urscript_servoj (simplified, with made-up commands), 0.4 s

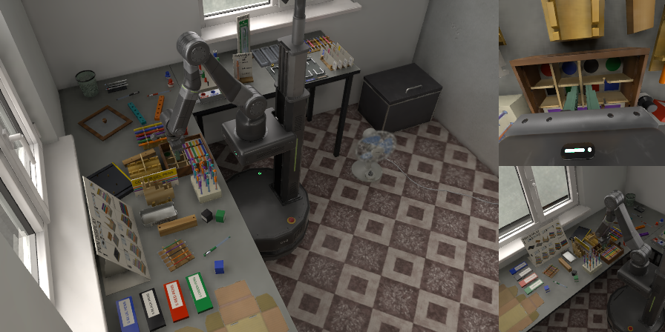R joints -6 41 112 0 27 9, 432 -29 44, 0 0 -100, -7 -100 0, 14. Torso joints 415. Base. Camera 735 1464 1514, -28 -63 -72, -90 43 -2
servoj([-0.0982, 0.7200, 1.9487, -0.0024, 0.4698, 0.1655])
rq_move(223)
set_torso([0.415])
set_base([0.000, 0.000, 0.0000])

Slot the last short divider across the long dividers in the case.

servoj([-0.0969, 0.6568, 1.9339, -0.0022, 0.5494, 0.1943])
